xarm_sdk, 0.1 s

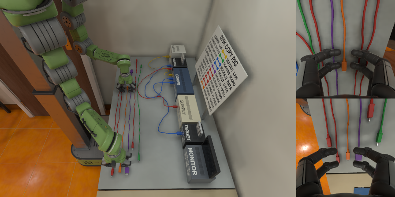R 294 -448 843, 0 3 -100, 100 -1 0, 35, tips 19 -26 130, 18 25 131, -18 25 131, -18 -25 131. L 298 70 798, 1 -3 -100, -100 0 -1, 22, tips 18 19 130, 18 -18 130, -18 -19 130, -18 18 130. Base. Camera 420 -721 1677, 3 63 -77, 100 -1 2
right.set_servo_cartesian([294.0, -447.7, 843.2, -179.8, -1.5, 89.4])
right.set_gripper_position(235)
right.move_thumb(18.8, -25.8, 130.5)
right.move_index(18.4, 25.1, 130.7)
right.move_middle(-18.4, 25.2, 130.5)
right.move_ring(-18.4, -25.2, 130.8)
left.set_servo_cartesian([298.0, 70.2, 798.0, -179.7, -1.7, -90.1])
left.set_gripper_position(145)
left.move_thumb(18.1, 19.2, 130.2)
left.move_index(18.4, -18.3, 130.1)
left.move_middle(-18.4, -18.6, 130.4)
left.move_ring(-18.4, 18.4, 130.4)
base.move(0.0, 0.0, 0.0)

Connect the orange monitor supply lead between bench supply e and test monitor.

right.set_servo_cartesian([294.1, -447.8, 843.2, -179.8, -1.5, 89.4])
right.set_gripper_position(236)
right.move_thumb(18.8, -25.7, 130.5)
right.move_index(18.4, 25.4, 130.8)
right.move_middle(-18.4, 25.8, 130.7)
right.move_ring(-18.4, -25.5, 130.9)
left.set_servo_cartesian([298.3, 70.4, 797.5, -179.7, -1.7, -90.0])
left.move_thumb(18.1, 16.9, 130.2)
left.move_index(18.4, -17.9, 130.3)
left.move_middle(-18.4, -17.9, 130.5)
left.move_ring(-18.4, 17.9, 130.6)
